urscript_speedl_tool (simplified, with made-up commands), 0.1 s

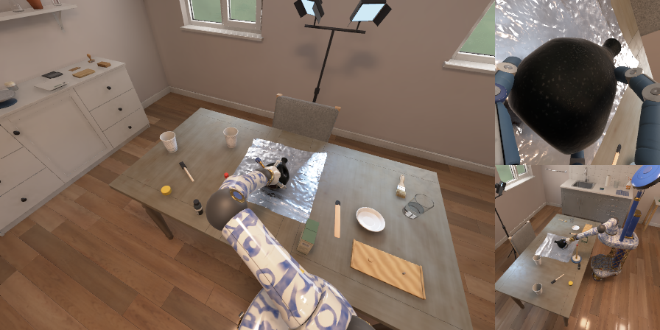R 140 760 642, 35 68 64, 93 -35 -13, 128, tips 0 -80 146, 49 29 148, -68 39 147. Base. Head 17 47. Camera 844, 0 73 68, 100 0 0

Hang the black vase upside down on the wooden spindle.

speedl(in_tool([0.097, 0.009, -0.164, 0.20, -0.21, 0.50]), a=5)
rq_move(52)
set_thumb([0.000, 0.000, 0.000])
set_index([0.000, 0.000, 0.000])
set_middle([0.000, 0.000, 0.000])
set_base([0.000, 0.000, 0.00])
set_head([0.00, 0.00])
